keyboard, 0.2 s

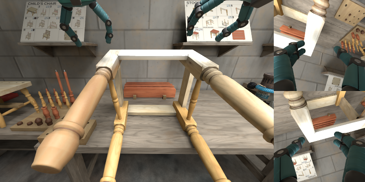R 203 -44 340, -15 69 71, -97 -23 1, 76, tips 0 -47 145, 12 46 146, -12 46 147. L -140 -27 362, 2 85 52, -96 16 -23, 76, tips 0 48 146, 12 -45 146, -12 -45 147. Base. Head -5 23. Camera 1063, 0 39 92, 100 0 0

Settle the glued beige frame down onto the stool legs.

L> x1 B -4 -8 -0.1
